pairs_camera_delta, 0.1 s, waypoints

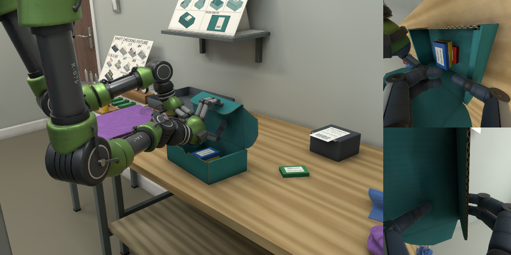R 99 -49 1242, 76 -52 39, -30 -81 -50, 52, tips 0 -36 131, 12 34 131, -12 34 131. L -1 19 1337, 56 80 -23, -25 43 87, 15, tips 0 17 129, 12 -16 130, -12 -16 130. Base. Camera 575, -4 -94 -35

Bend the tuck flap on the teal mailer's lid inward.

R: position x=+2 y=+9 z=+4 rotation rx=-1.2 ry=-0.6 rz=+2.0 grip=-18 thumb thumb_x=+0 thumb_y=+2 thumb_z=-1 index index_x=+0 index_y=-5 index_z=-2 middle middle_x=+0 middle_y=-6 middle_z=-2 | L: position x=+0 y=+6 z=+1 rotation rx=-0.8 ry=+0.3 rz=-0.2 grip=+10 thumb thumb_x=+0 thumb_y=+9 thumb_z=+4 index index_x=+0 index_y=+0 index_z=+0 middle middle_x=+0 middle_y=+0 middle_z=+0 | base forward=+0 left=+0 turn_left=+0.0
